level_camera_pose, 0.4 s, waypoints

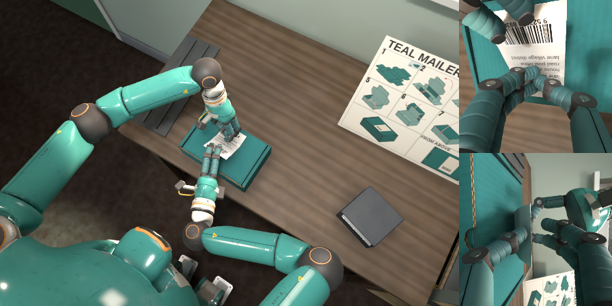R -115 920 303, 15 17 97, 7 -99 16, 17, tips 0 -19 146, 12 15 146, -12 15 146. L -82 951 363, 13 94 -30, -74 30 61, 0, tips 0 6 145, 12 -3 146, -12 -3 146. Base. Camera 1042, -8 95 31, 100 8 0
R471730326515517597507401516017t500500500i500500500m500500500 L479738341513594470426530561000t500500500i500500500m500500500 B500500500

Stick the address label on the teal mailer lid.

R471730326515516597507401516014t500503500m500499500 L479740341513595470426530561000t500491496i500507497m500507497
